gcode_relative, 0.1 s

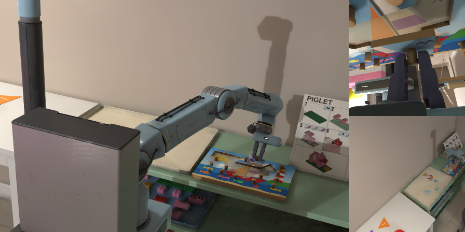R 624 -267 77, -49 5 -87, -10 -99 0, 13. Base. Camera -910 -489 859, 87 31 -39, 37 -93 7

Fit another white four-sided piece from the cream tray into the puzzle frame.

G91 G1 X-0.2 Y-6.4 Z-2.7 A0.0 B-0.1 C1.3 S10.2
